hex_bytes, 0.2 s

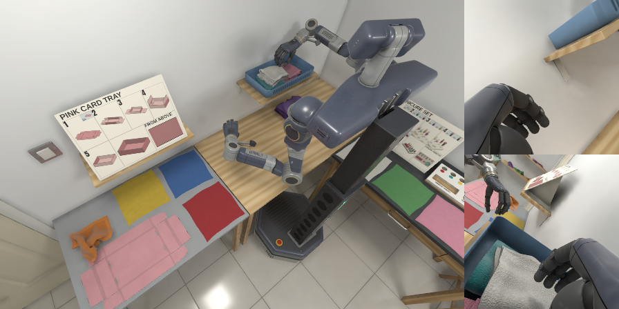R 306 782 1198, -29 94 -18, -79 -34 -50, 34, tips 15 22 125, 21 71 125, 4 72 125, -12 72 122, -28 74 110. L 38 945 834, 10 81 58, 10 57 -81, 35, tips 15 -22 124, 21 -72 125, 4 -72 125, -13 -73 122, -28 -75 109. Base. Camera 1225, 2 81 58, 100 -2 0

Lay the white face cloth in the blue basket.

81D8187367FC7EF8099E17FF7F480080080C80080080080080080080080080E800800800800800800800A16800800800800800800800800800800800800800800800800800800
